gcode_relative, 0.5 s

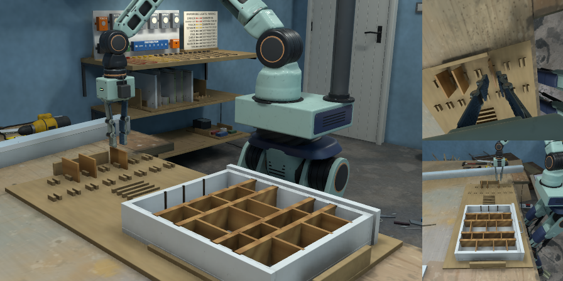R 363 -327 879, 0 0 -100, -100 1 0, 24. Base. Camera 1201 867 1268, -69 -67 -26, -70 72 1

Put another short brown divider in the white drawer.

G91 G1 X0.1 Y-0.2 Z-10.4
